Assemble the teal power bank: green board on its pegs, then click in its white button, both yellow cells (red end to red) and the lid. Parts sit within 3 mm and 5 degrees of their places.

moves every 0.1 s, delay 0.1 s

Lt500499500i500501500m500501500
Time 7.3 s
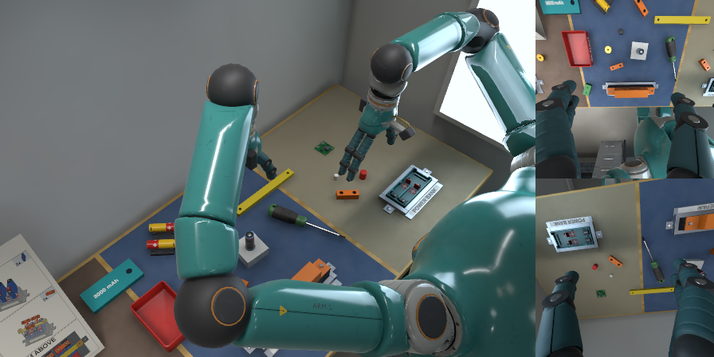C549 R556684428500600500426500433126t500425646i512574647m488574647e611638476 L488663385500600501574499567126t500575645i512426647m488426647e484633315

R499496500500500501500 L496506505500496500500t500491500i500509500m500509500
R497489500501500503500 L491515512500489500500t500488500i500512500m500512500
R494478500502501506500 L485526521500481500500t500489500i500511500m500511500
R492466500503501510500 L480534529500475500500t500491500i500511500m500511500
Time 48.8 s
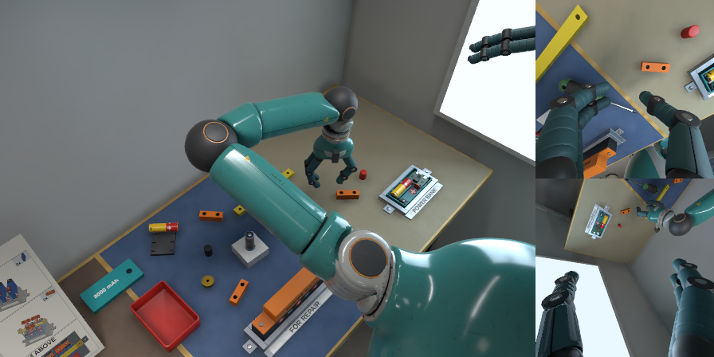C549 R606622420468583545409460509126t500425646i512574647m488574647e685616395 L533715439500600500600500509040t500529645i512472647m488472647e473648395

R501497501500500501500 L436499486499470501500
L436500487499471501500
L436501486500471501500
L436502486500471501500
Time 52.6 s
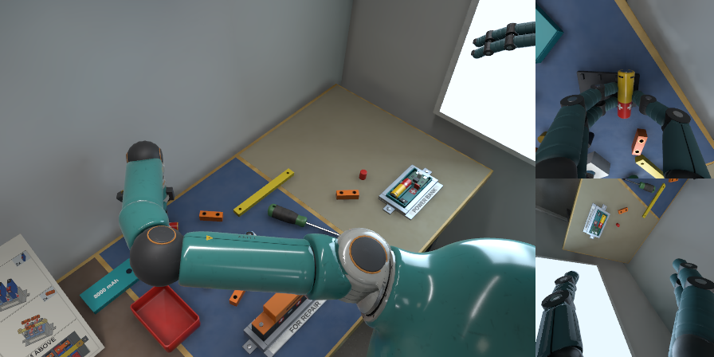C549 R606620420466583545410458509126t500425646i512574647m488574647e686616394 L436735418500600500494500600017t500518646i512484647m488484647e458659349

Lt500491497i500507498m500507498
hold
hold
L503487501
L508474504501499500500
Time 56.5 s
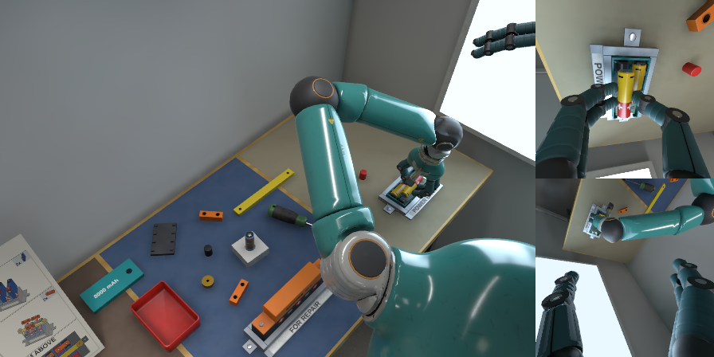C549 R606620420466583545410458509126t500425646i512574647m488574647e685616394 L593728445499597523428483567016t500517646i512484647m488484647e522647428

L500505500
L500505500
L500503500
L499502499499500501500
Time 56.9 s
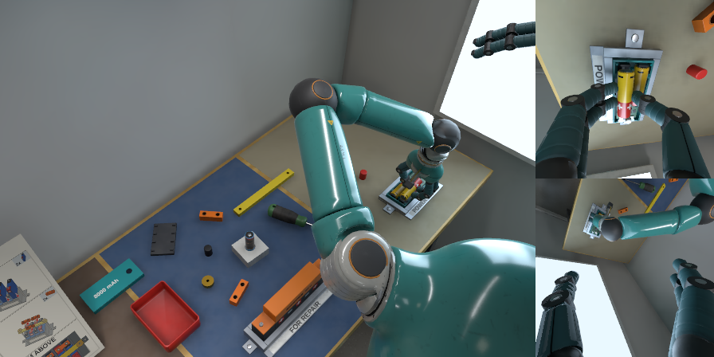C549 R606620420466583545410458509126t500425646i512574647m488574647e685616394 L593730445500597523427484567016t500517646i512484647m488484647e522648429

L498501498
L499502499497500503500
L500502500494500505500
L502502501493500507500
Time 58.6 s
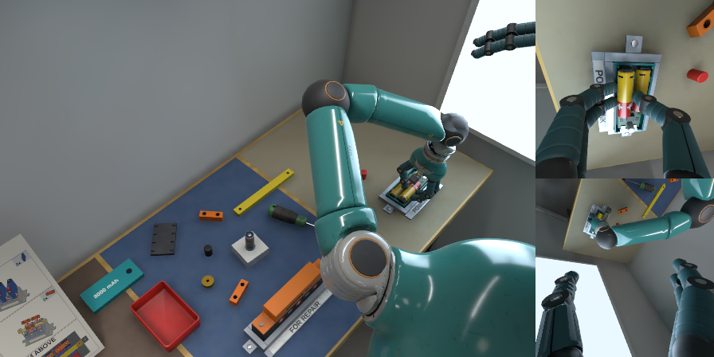C549 R606620420466583545410458509126t500425646i512574647m488574647e686616394 L593732445489599512429484569019t500518646i512482647m488482647e529650430

hold
Li500499500m500499500
hold
Lt500501500
hold
Lt500496500i500505500m500505500
L500496500t500495500i500506500
L499492501498500499500m500505500
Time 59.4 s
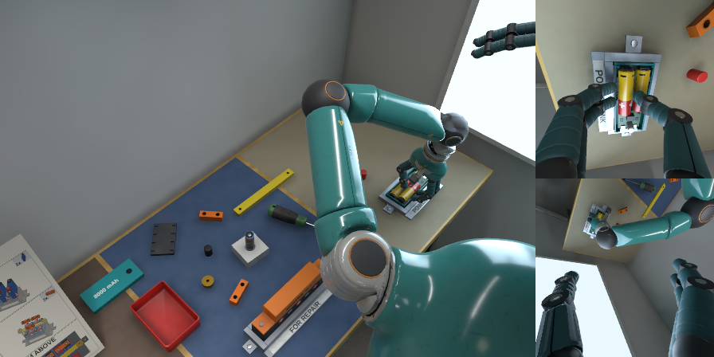C549 R606620420466583545410458509126t500425646i512574647m488574647e686616394 L593731445489599512429484569021t500520645i512481647m488481647e529650430

L498491502493500494500t500495500i500506500m500506500
L497494503489500489500t500497500i500502500m500502500
L498497503492500491500t500493498i500506498m500506498
L499499501497500496500t500498500i500502500m500502500
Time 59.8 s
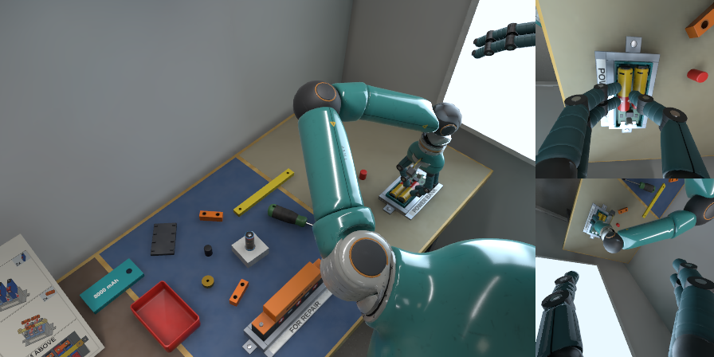C549 R606620420466583545410458509126t500425646i512574647m488574647e686616394 L592728445497600503428496570009t500514645i512488647m488488647e523651430

L501501500t500493498i500506498m500506498
L500503499t500501501i500500501m500500501
L500504500t500501501
L500505500i500498501
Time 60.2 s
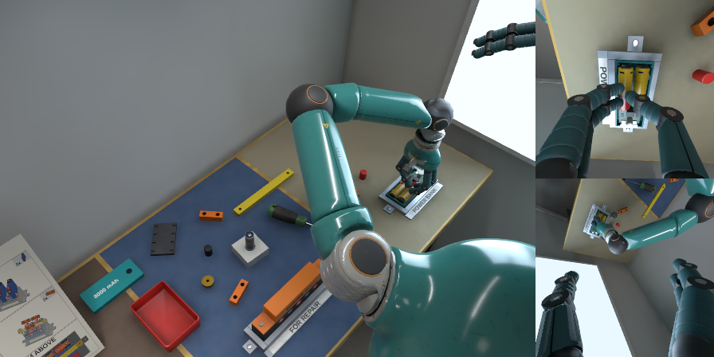C549 R606620420466583545410458509126t500425646i512574647m488574647e686616394 L592729446501600500428501570000t500508644i512492646m488492646e521652430

L500506500
L500507500
L499509500
L499510500
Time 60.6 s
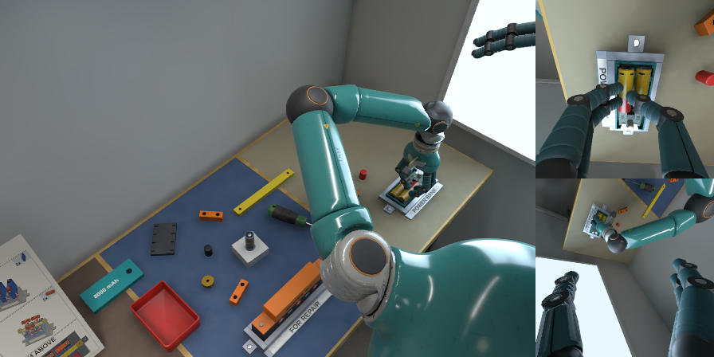C549 R606620420466583545410458509126t500425646i512574647m488574647e685616394 L592730446501600500428501570003t500510645i512490647m488490647e521653430

L499512500
L499512500t500501501
L499509500t500502501
hold
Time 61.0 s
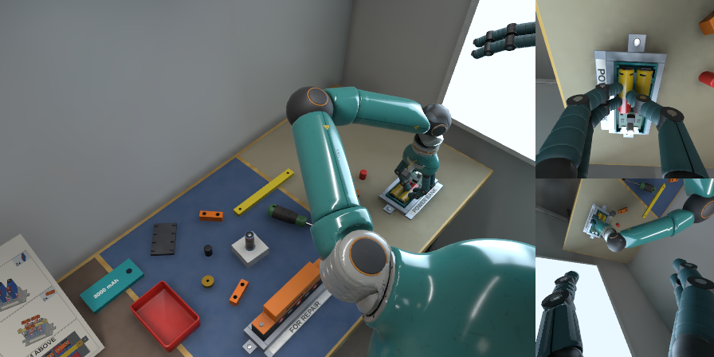C549 R606620420466583545410458509126t500425646i512574647m488574647e686616394 L592732446501600500429501570003t500510645i512489647m488490647e521654430

L499504500i500501500m500501500
L499498500
L499493500
L499489500
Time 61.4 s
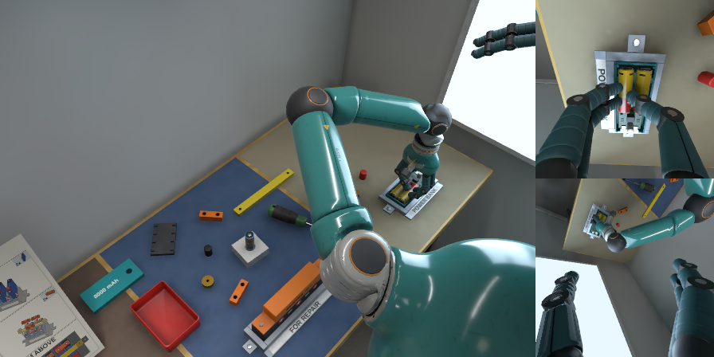C549 R606620420466583545410458509126t500425646i512574647m488574647e686617394 L592732446501600500428501570004t500511645i512490647m488490647e521654430

L500490500
Lt500499500
L500499500e502495499
Le502495499
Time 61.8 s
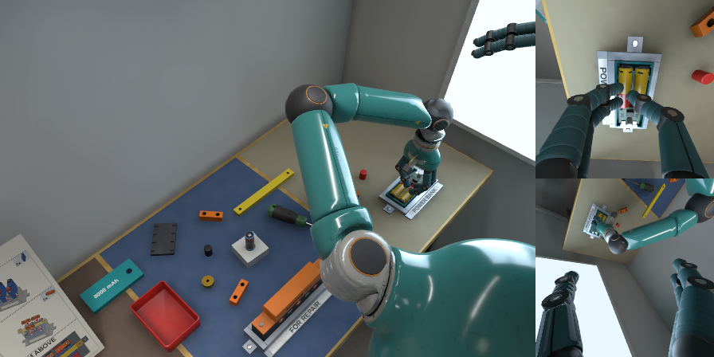C549 R606620420466583545410458509126t500425646i512574647m488574647e685616394 L592728446501600500428501570004t500512646i512490647m488490647e521653430

hold
L500500500
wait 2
L495488500t500508500i500492500m500492500
L487478500t500516500i500484500m500484500
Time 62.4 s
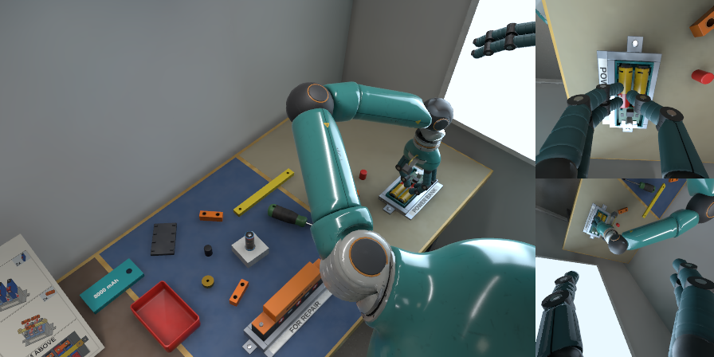C549 R606620420466583545410458509126t500425646i512574647m488574647e686616394 L592728446501600500428501570003t500511646i512490647m488490647e521651429

L467477500t500523500i500476500m500476500
L448484499t500527500i500473500m500473500
L437489499t500525500i500474500m500474500
L435492498t500517499
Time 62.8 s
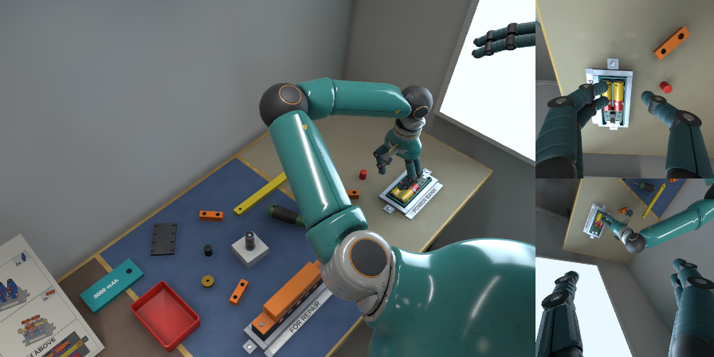C549 R606620420466583545410458509126t500425646i512574647m488574647e686616394 L575719446501600500428501570054t500536646i512466647m488466647e508648424

L435494497
L435495497e454500461
L435496496
L435496494
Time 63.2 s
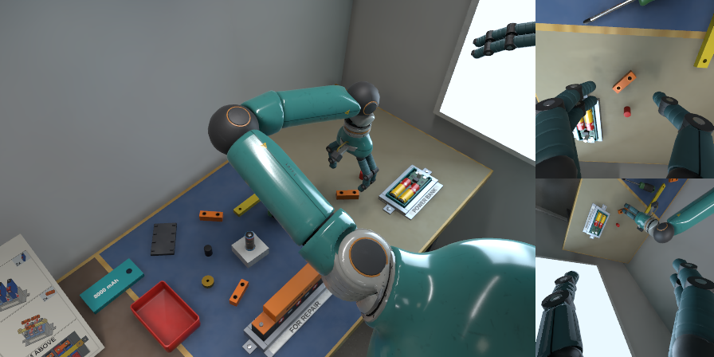C549 R606620420466583545410458509126t500425646i512574647m488574647e686616394 L547716445502600500428501570079t500549645i512452647m488452647e485648409

L434498492
L435498491
L436498489500499501500
L436498487
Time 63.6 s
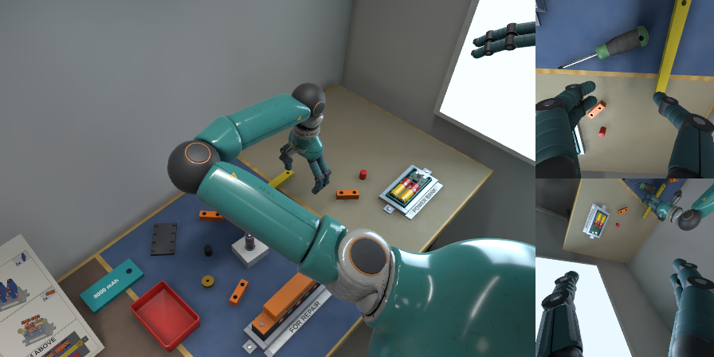C549 R606620420466583545410458509126t500425646i512574647m488574647e686616394 L518715441502600500428501570080t500549645i512452647m488452647e469651389

L436499484
L437499482
L438500479
L439500477499500501500e494507460
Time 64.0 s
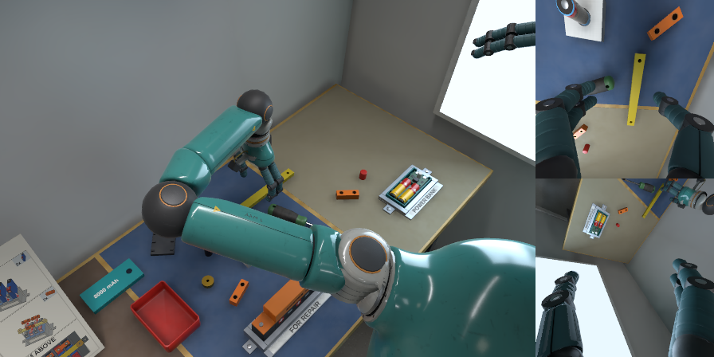C549 R606620420466583545410458509126t500425646i512574647m488574647e686616394 L491715434501600500428501569080t500549645i512452647m488452647e461654368

L441500473e496509461
L442501471500500501500e498509461
L443503467e501508462
L445503465e503507465
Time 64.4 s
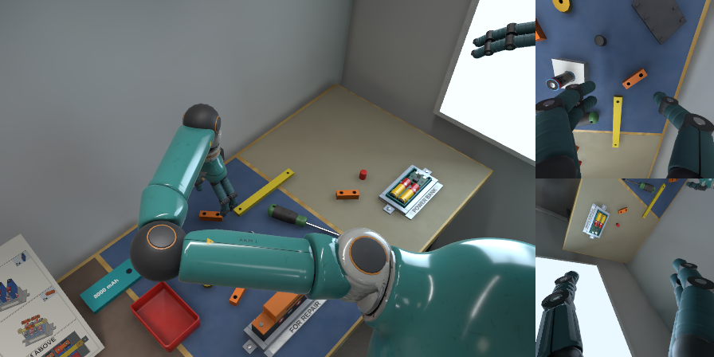C549 R606620420466583545410458509126t500425646i512574647m488574647e686616394 L465715423501600500428501569080t500549645i512452647m488452647e459658350

L446503463e504506468
L448503461e505505470
L449505459e506505473
L450506458e506505477
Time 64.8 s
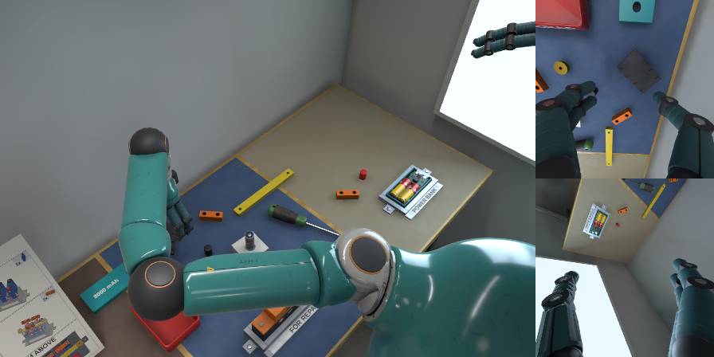C549 R606620420466583545410458509126t500425646i512574647m488574647e686616394 L441717406501600500428501569080t500549645i512452647m488452647e460660336

R500500500 L452508458e506504480
L454510457e505503484
L459513461e503505489
L467515468e502501494
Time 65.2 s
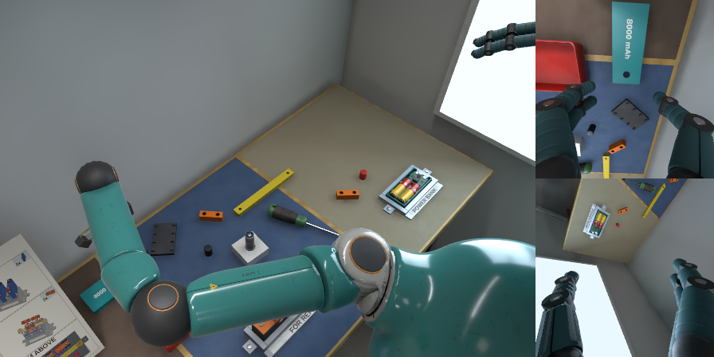C549 R606620420466583545410458509126t500425646i512574647m488574647e686616394 L420721388501600500428500569080t500549645i512452647m488452647e462662327

L479517481e501493500
L491517491e501492501
L498510498e500495502
L500503500
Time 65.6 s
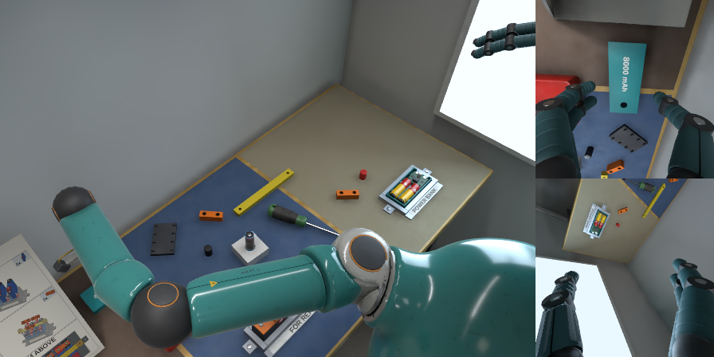C549 R606620420466583545410458509126t500425646i512574647m488574647e686616394 L413728381500600500428500569080t500549645i512452647m488452647e463661326

L500500500
hold
hold
L500508500t500494500i500504500m500503500e500498501
L499516500m500504500e499494505
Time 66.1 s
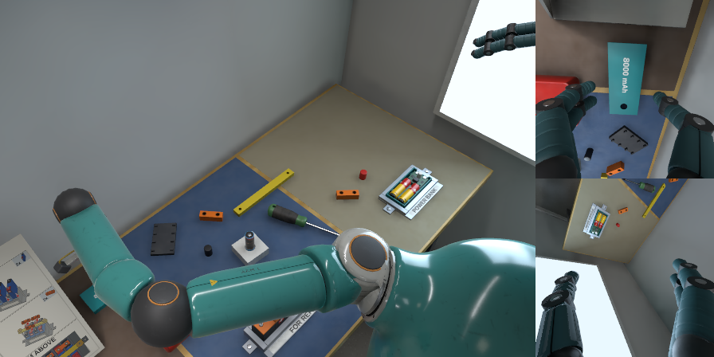C549 R606620420466583545410458509126t500425646i512574647m488574647e686616394 L413729380500600500428500569080t500549645i512452647m488452647e463661326

L499518500i500504500m500504500e499492507
L499517500t500497500i500504500m500504500e499493507
L499513500t500498500i500502500m500502500e499494506
L500509500t500494500i500505500m500504500e499495505
